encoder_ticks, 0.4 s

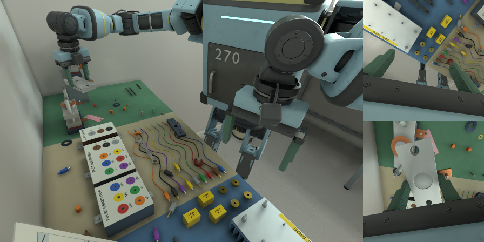R joints 58 76 -42 95 81 -97 102, 408 -521 219, 0 0 -100, -100 -4 0, 56. L joints 95 44 -78 117 -90 99 -107, 393 179 268, 0 0 -100, 0 -100 0, 110. Torso joints 506. Base. Camera 717 234 529, -66 -50 -56, -62 78 4
2708,2908,1565,3127,2969,946,3213,56,3125,2546,1159,3379,1023,3173,829,110,506,0,0,2048

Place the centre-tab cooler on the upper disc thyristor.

2704,2902,1575,3080,2955,951,3360,46,3125,2546,1159,3380,1023,3173,829,110,506,0,0,2048
